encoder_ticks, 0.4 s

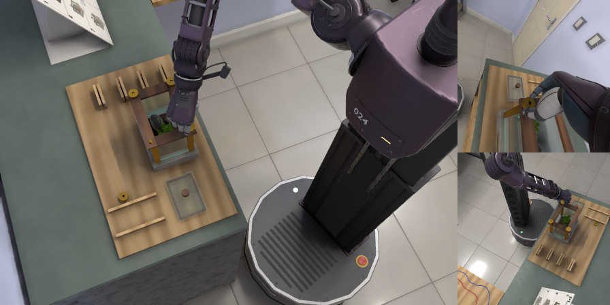R joints 52 95 -101 118 76 -10 -13, 303 -332 1039, 0 0 -100, 81 58 0, 12, tips 13 21 105, 13 54 106, 5 37 59, -8 34 54, -19 34 47. Torso joints 900. Base. Camera 592 127 2066, -28 -31 -91, -77 64 2
2635,3132,901,3392,2913,1940,1897,12,13,21,105,13,54,106,5,37,59,-8,34,54,-19,34,47,900,0,0,2048

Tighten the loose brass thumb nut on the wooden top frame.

2635,3132,901,3392,2912,1939,1898,14,2,21,105,23,55,106,5,37,59,-8,34,54,-18,34,47,900,0,0,2048
